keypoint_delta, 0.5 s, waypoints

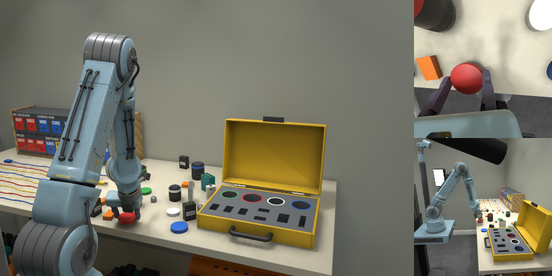R -230 515 947, 4 94 34, 99 0 -14, 58. Base. Camera 544, -1 27 96, 100 2 0

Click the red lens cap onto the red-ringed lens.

R497447528510499502492499504 B499500500
